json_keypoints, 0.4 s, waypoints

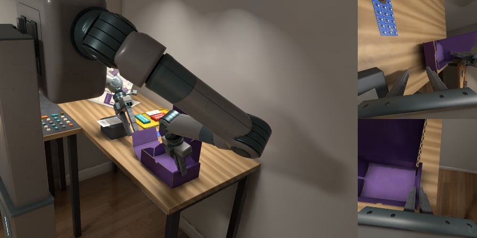R 435 -167 66, 33 0 -94, -1 -100 0, 11. L 433 211 76, -1 -69 -72, -1 -72 69, 59. Base. Camera -283 -891 766, 62 67 -42, 76 -64 10
{"right": {"points": [394.5, -166.8, 179.0, 434.7, -151.6, 65.9, 434.4, -182.5, 65.8]}, "left": {"points": [434.2, 294.2, 162.2, 433.2, 182.4, 103.3, 433.8, 239.7, 48.2]}, "base": [0.0, 0.0, 0.000]}

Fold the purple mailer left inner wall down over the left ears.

{"right": {"points": [393.6, -167.3, 176.5, 433.8, -154.6, 63.3, 433.5, -181.9, 63.4]}, "left": {"points": [434.5, 294.1, 162.2, 433.6, 182.2, 103.4, 434.2, 239.4, 48.3]}, "base": [0.0, -0.2, 0.000]}
